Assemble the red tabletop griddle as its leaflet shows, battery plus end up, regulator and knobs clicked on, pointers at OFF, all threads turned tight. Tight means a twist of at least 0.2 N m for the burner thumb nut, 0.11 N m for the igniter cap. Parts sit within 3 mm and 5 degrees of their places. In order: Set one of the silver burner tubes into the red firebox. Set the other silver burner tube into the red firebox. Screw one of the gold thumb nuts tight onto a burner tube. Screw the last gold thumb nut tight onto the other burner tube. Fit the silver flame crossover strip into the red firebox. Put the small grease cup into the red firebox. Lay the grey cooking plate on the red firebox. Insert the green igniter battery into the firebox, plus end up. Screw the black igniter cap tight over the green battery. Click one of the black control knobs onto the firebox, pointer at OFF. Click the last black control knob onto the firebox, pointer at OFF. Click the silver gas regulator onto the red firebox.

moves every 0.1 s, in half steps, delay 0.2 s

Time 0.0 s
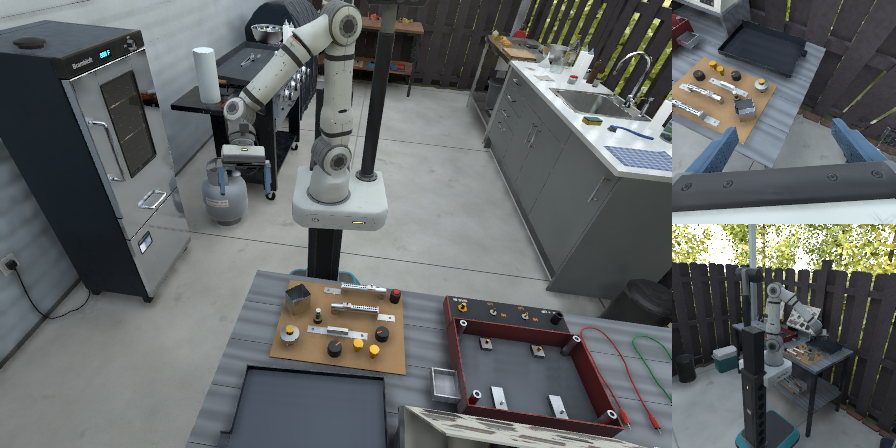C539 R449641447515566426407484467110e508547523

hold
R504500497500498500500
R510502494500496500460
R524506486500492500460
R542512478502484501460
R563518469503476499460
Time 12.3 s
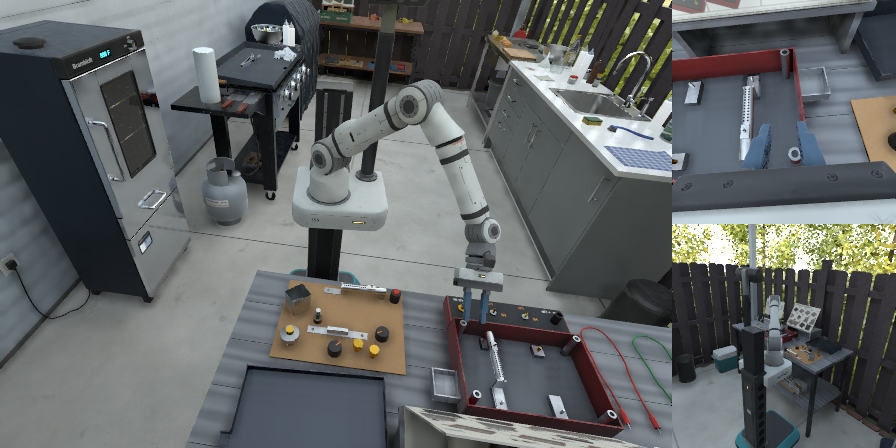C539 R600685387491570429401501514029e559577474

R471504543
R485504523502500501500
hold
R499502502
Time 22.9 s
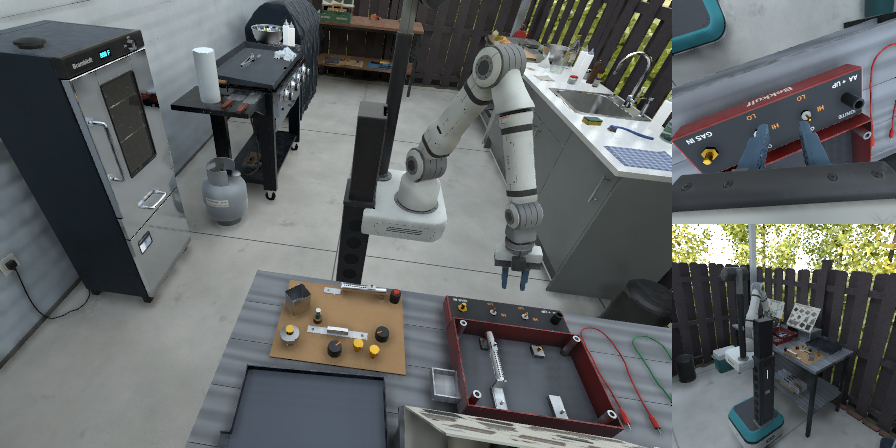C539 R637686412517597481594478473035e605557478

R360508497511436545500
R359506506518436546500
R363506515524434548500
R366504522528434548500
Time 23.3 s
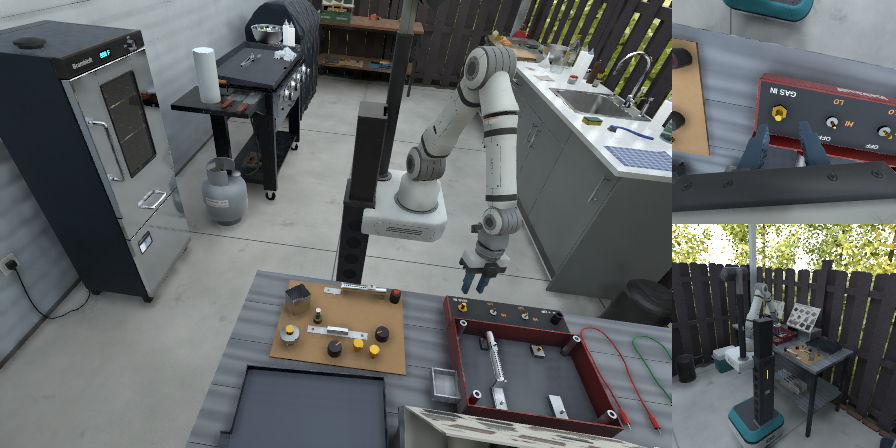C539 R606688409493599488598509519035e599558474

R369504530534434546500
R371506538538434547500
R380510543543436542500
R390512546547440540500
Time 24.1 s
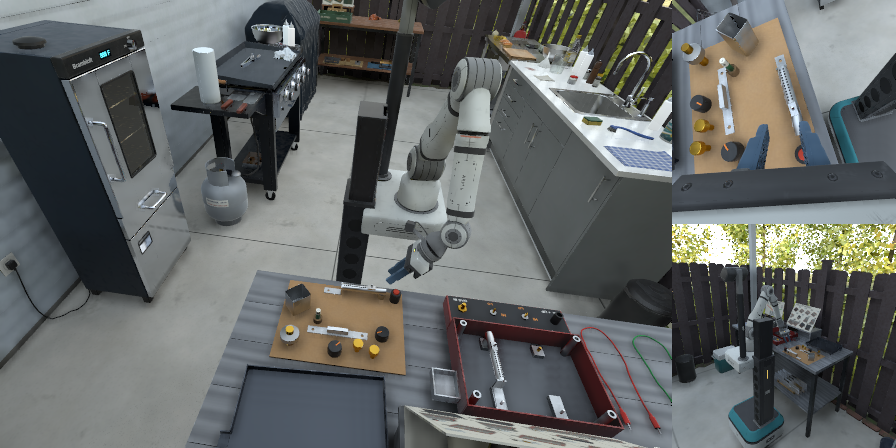C539 R551692423437578504525515596035e589563464

hold
hold
hold
hold
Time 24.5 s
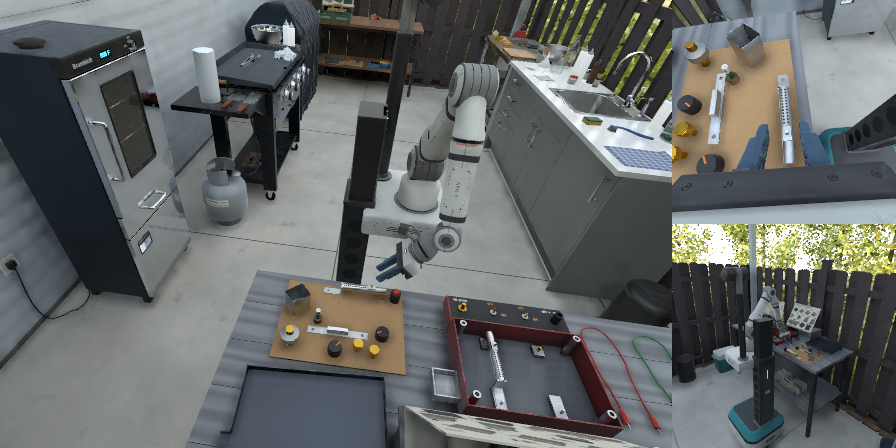C539 R546693426432573505513505599035e587565461

R490504506507494504500
R480506512512488507500
R485506510509490505500
R495502504
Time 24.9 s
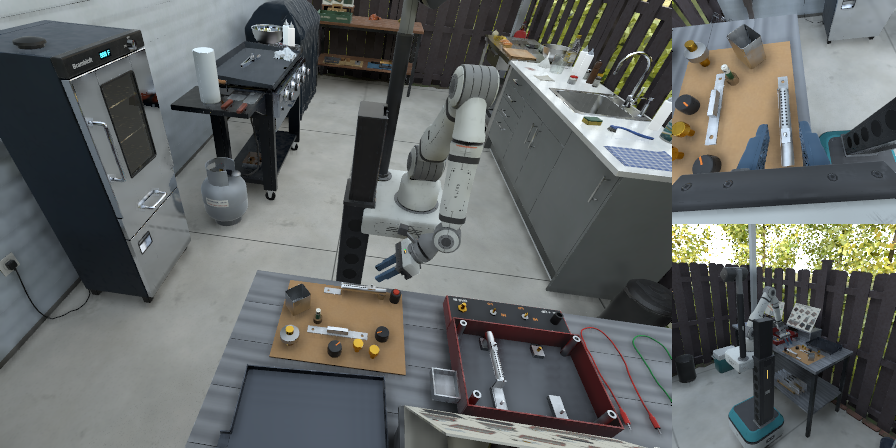C539 R544694427430571505509501600035e587566460

hold
hold
R497506498
R492514498500502500500
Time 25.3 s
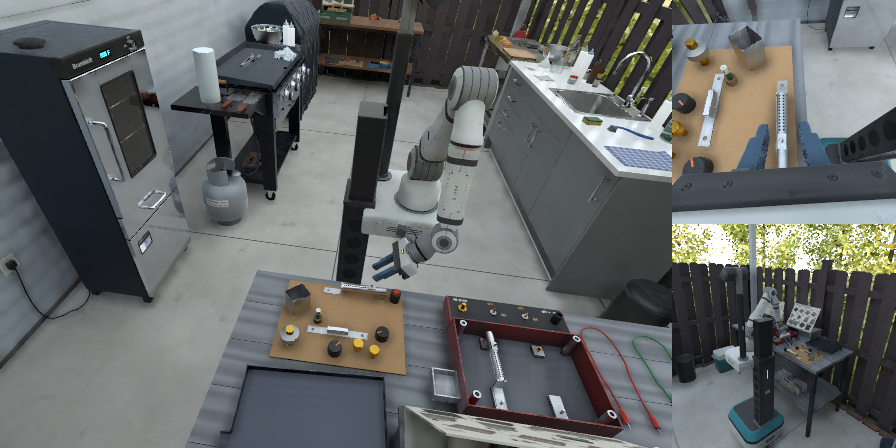C539 R543694428429570505507500600035e587566459

R484528496500504500500
R480538495500506500500
R481542496
R483540497498502499500
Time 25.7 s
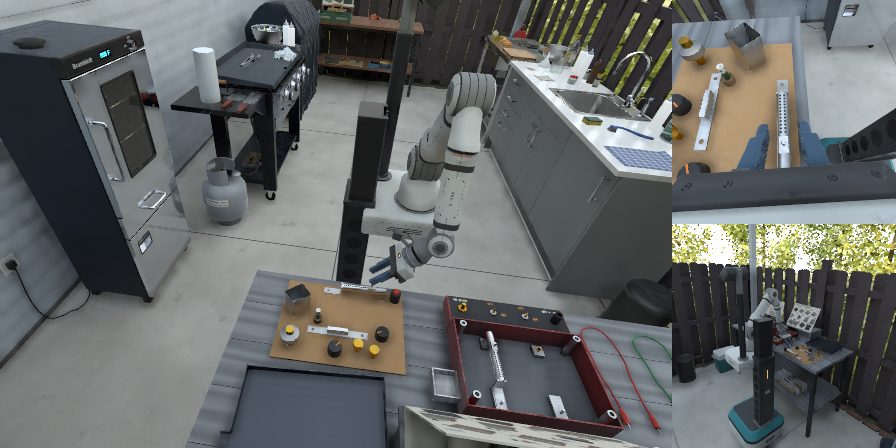C539 R540700427429570507510500599035e584570454

R486536501
R487534502
R488532500500500500500
R490528501
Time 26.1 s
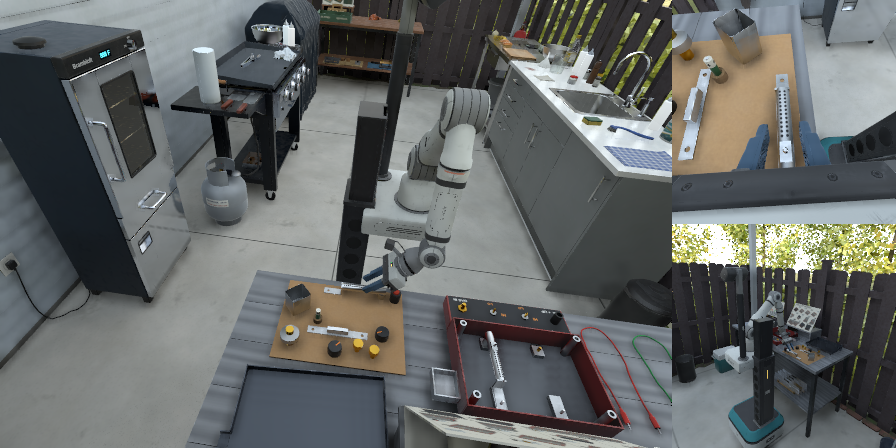C539 R537708427430571507511500599035e581577447

R493520501
R496512500
hold
hold
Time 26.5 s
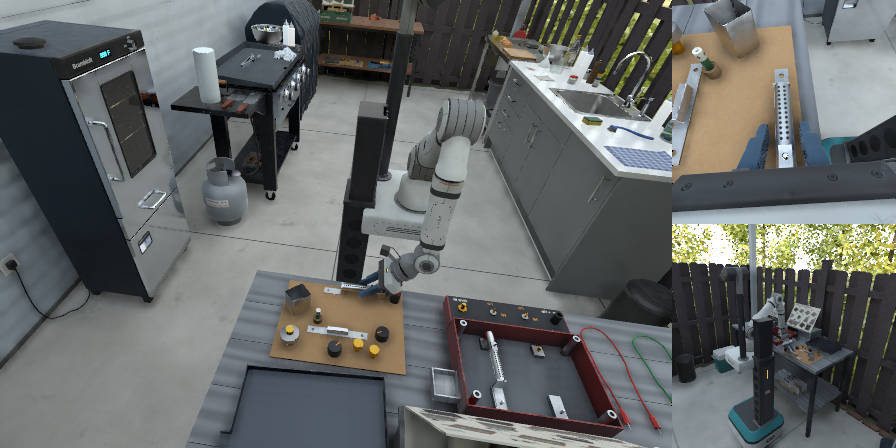C539 R535712427430571508511500599035e579580444

hold
R500500500500500500465
hold
hold
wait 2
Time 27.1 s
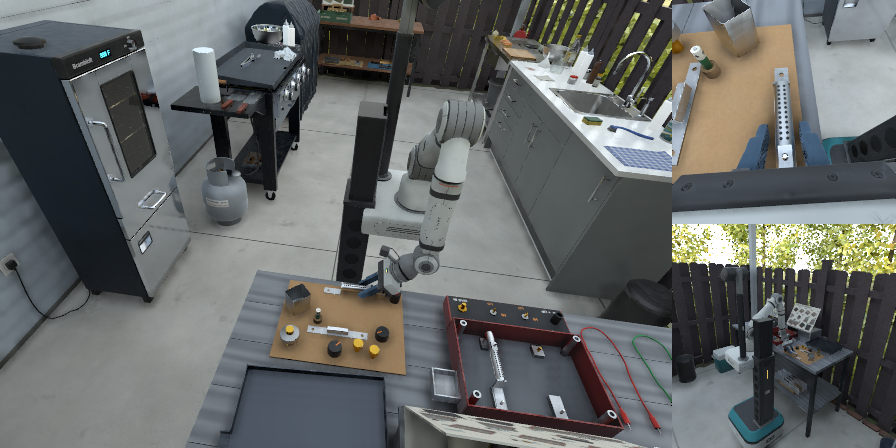C539 R535713427430571508511500599030e579581444

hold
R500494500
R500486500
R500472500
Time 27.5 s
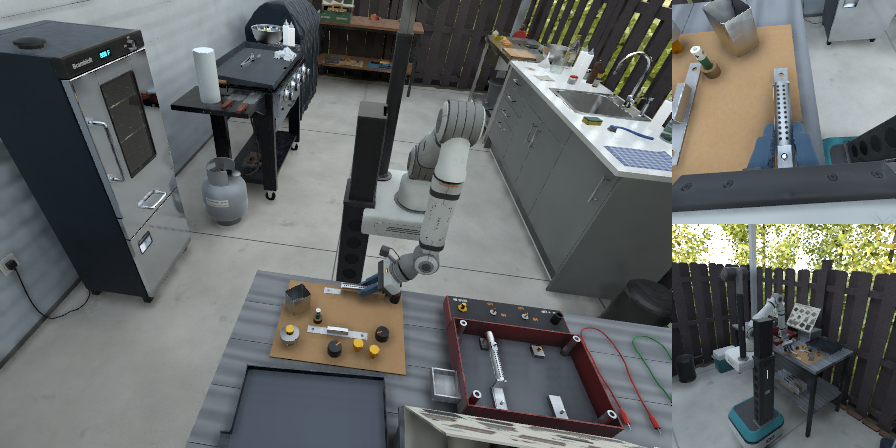C539 R535713427430571508511500599020e579581444

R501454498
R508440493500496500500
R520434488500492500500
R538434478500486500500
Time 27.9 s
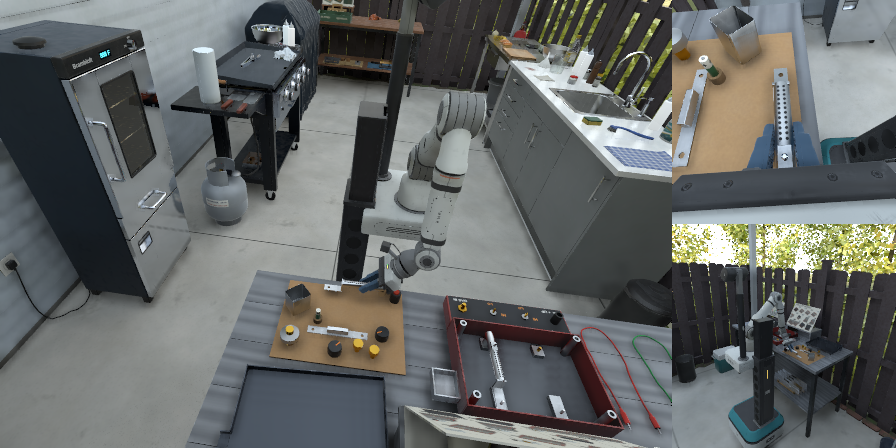C539 R535705427430571507511501599022e581573451

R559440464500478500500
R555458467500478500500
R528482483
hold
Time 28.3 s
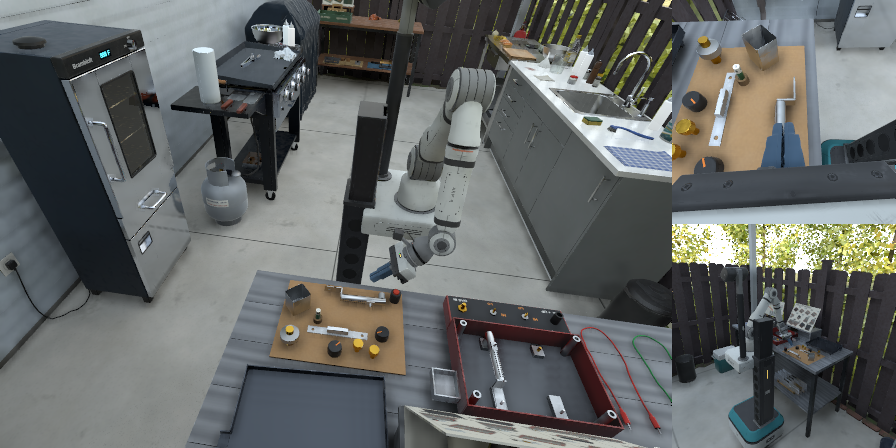C539 R545692421430571498498501600000e588565461

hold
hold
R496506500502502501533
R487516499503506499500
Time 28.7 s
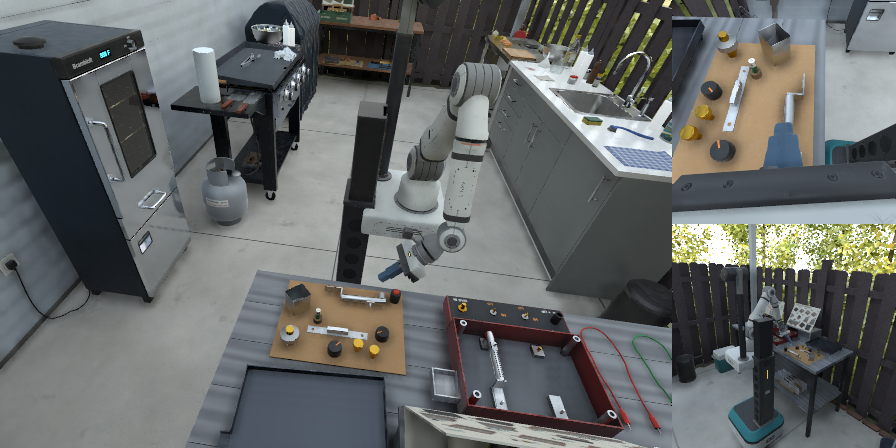C539 R546691420430571496495501600000e589565462

R475528500504510500500
R467536502506512501500
R465540501507514499500
R467540502507514499500
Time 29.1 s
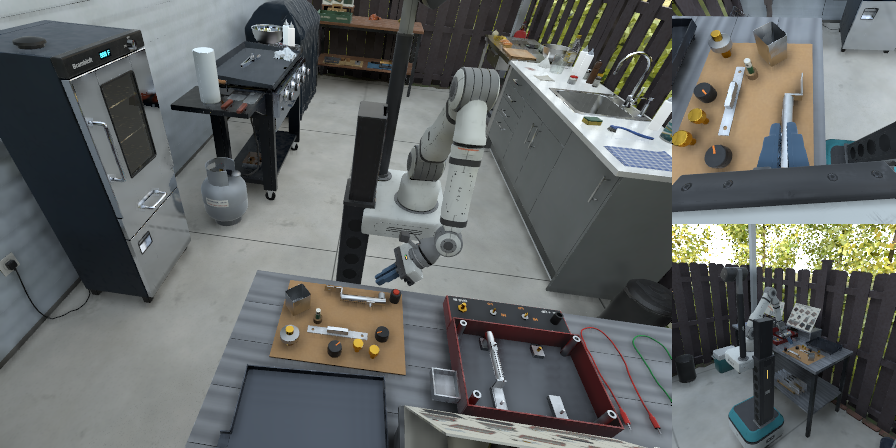C539 R544694420430571501499499600011e587567458

R474530501504512500500
R484518500502506501500
R493508501502502501500
hold
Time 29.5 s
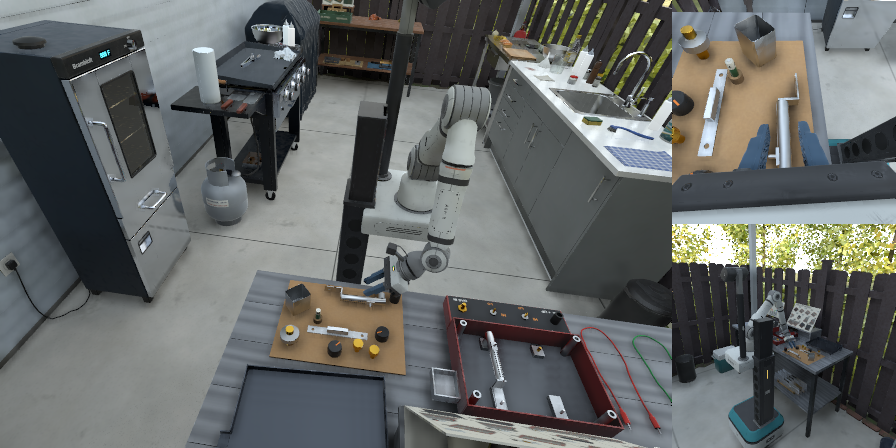C539 R536703420430571512510494599033e581575449

hold
R500500500
hold
R498506499
R496514500
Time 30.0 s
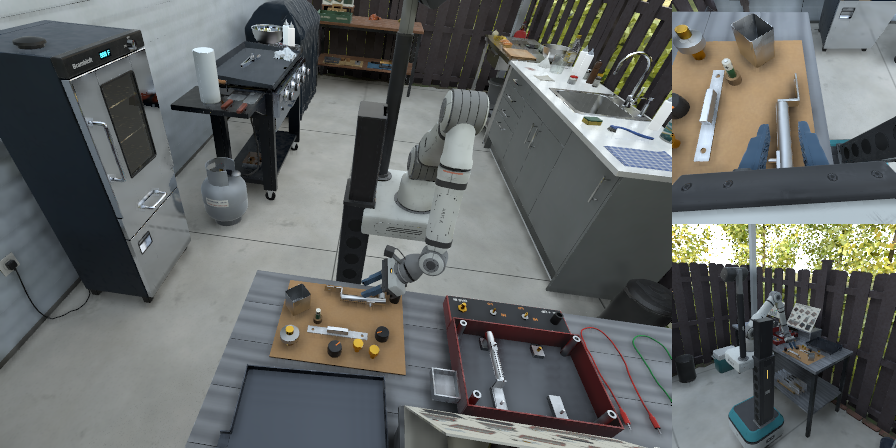C539 R536703420430570512510493599033e581576448

R493522501
R490528501
R489530503
R490528501
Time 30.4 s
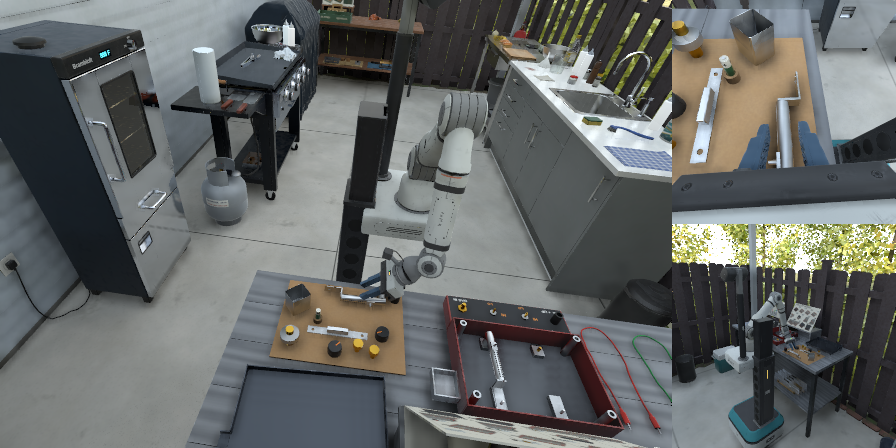C539 R534707420430570512510493599033e580579445

R492526502
R492522502
R495518502
R496510500
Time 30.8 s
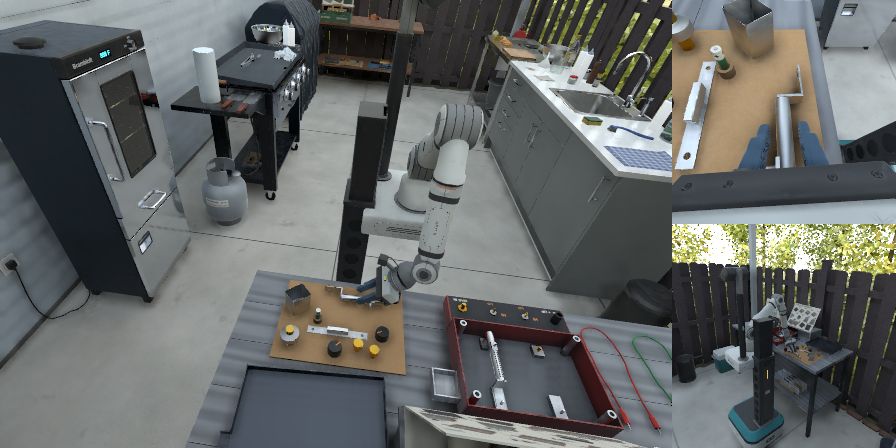C539 R532713421430570512510493599033e577584441

R498504499
hold
hold
R500500500500500500467
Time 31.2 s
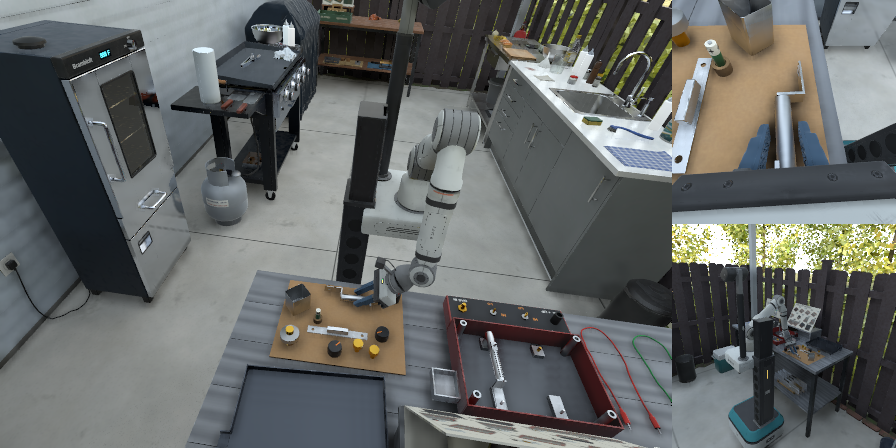C539 R531715421430570512510493599033e577585440

hold
hold
hold
hold
hold
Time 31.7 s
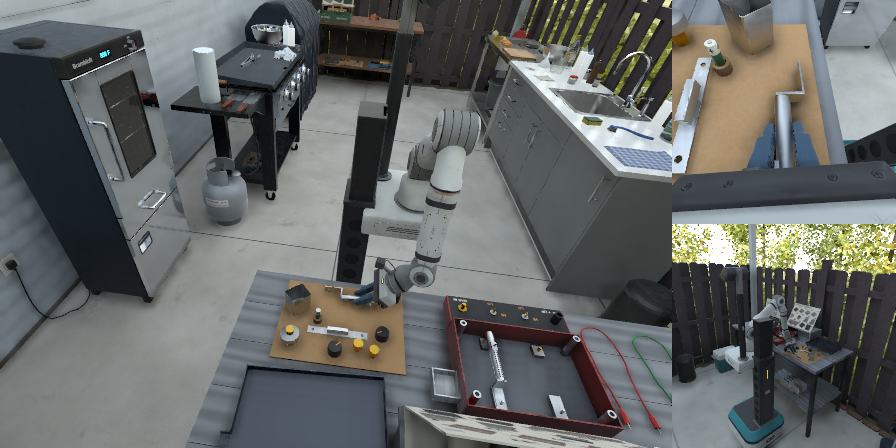C539 R531715421430570512510493599020e577585440

hold
R500492500
R499484502
R495476504493500501500
R490472506485500503500
R482476511476500505500
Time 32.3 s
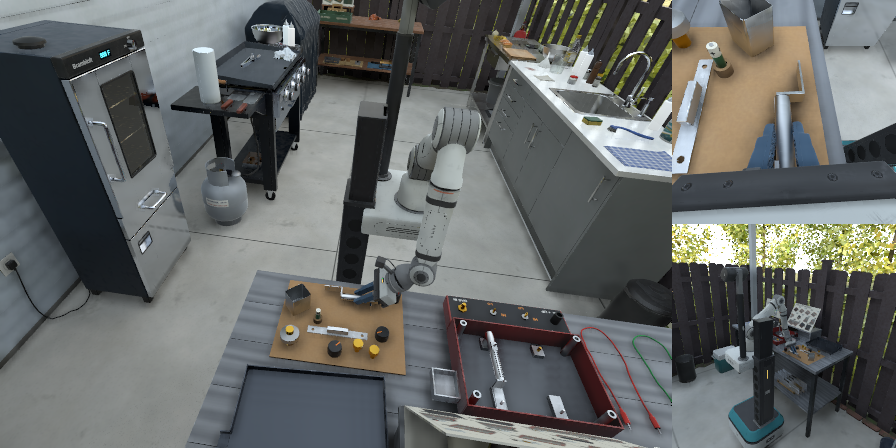C539 R531713421430570512510494599020e577582443

R476482514468500505500
R472488517463500505500
R471488518461500504500
R475490516460500503500
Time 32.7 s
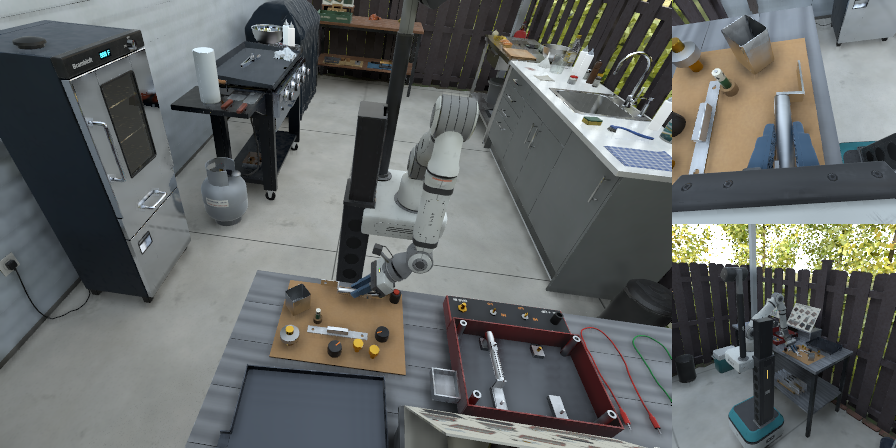C539 R527709423428569500510511599020e575578447

R477492512460500503500
R480496512461502504500
R482500511460502505500
R483500509460500505500
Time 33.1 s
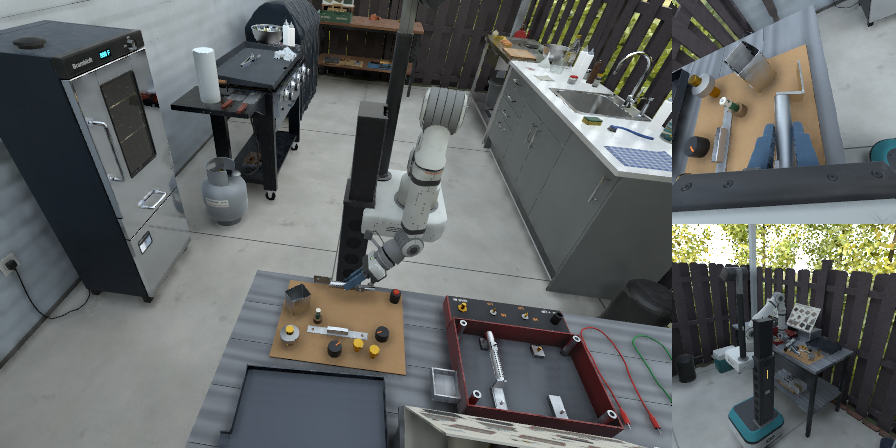C539 R521707427426565480510539591020e569577450

R483500509461498504500
R486500508460500503500
R489500508460500503500
R493502505460500505500
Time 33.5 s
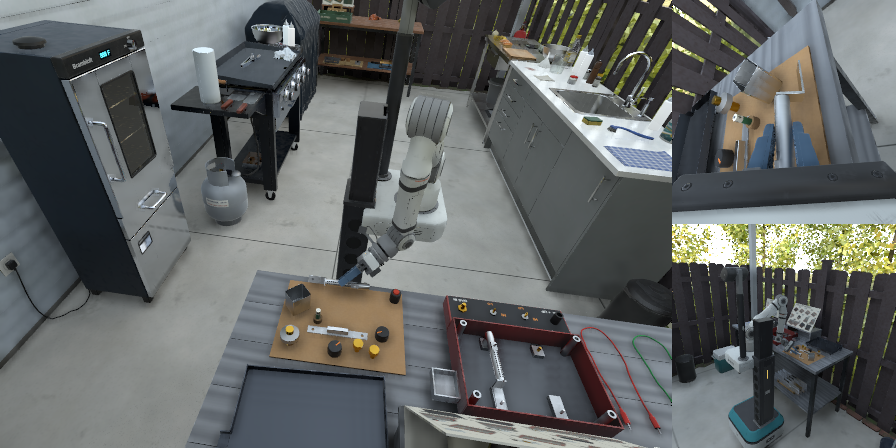C539 R517707429424552461508567574020e558585446

R494502503460500505500
R495504502460500505500
R495504504461500504500
R496506503464500503500
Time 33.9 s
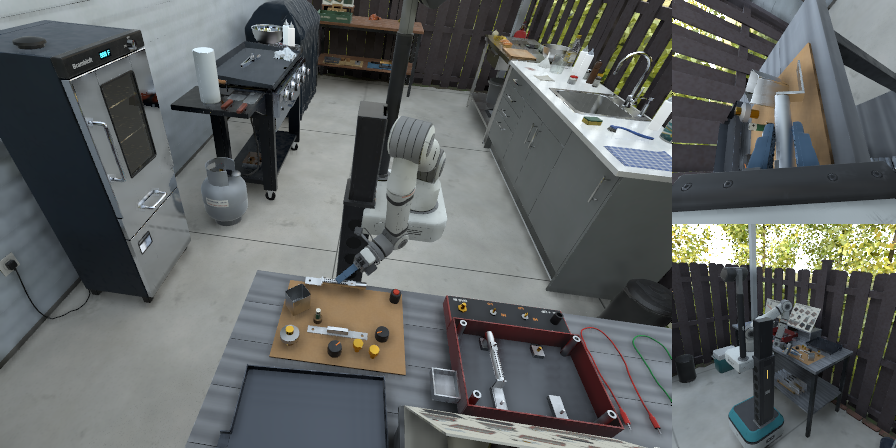C539 R516707430423538449506584553020e552594442

R499506502469500503500
R500506500477500503500
R500504500485500503500
hold
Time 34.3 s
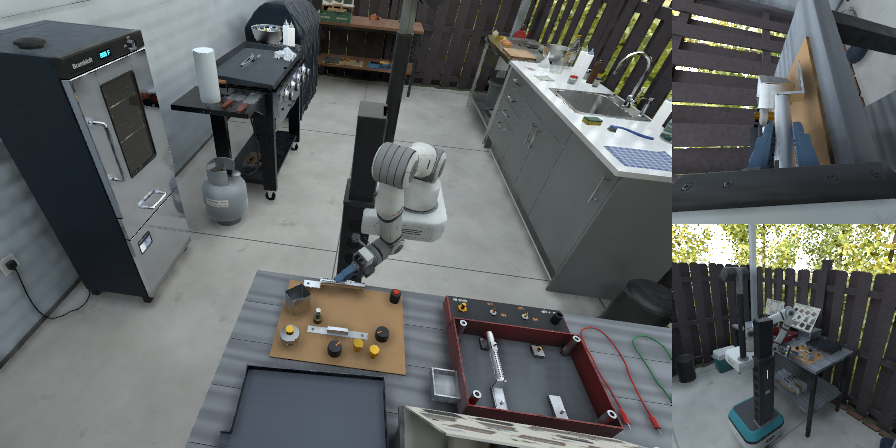C539 R515708431422521441504596529020e544609437

hold
R500500500
hold
hold
R500500500
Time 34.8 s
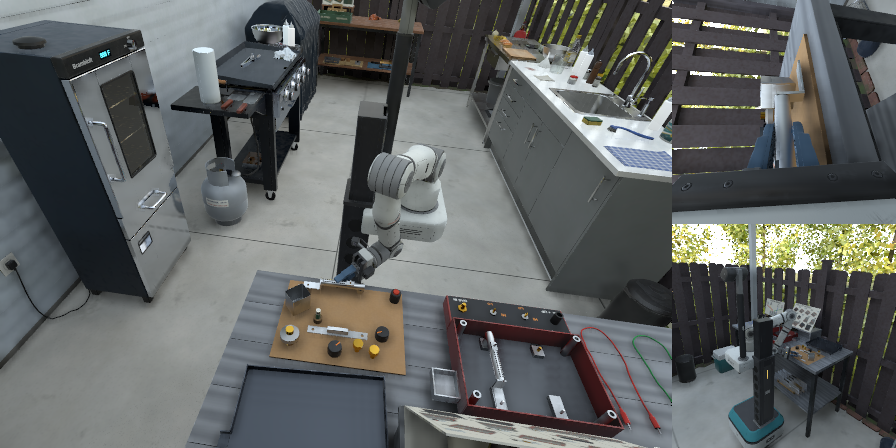C539 R515709431422516439503597523020e543614436

R500502500
R500504500
R500506500
R500506500
R500506500
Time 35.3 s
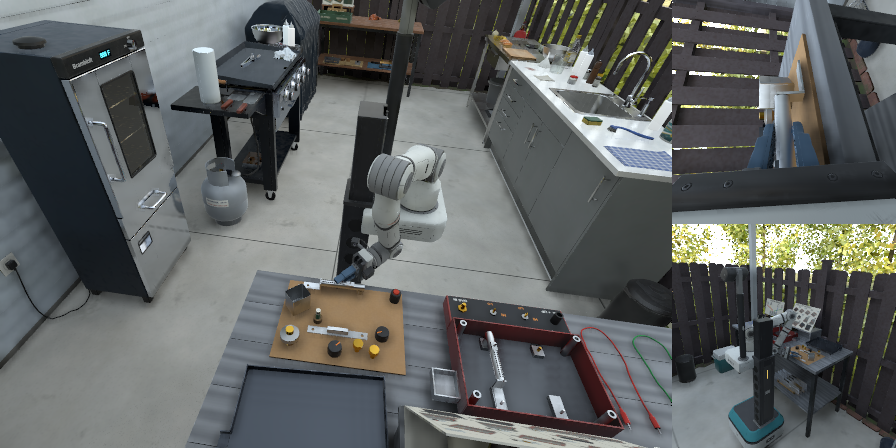C539 R515710431422516439503597523020e543615435

R500504500
R500500500
hold
hold
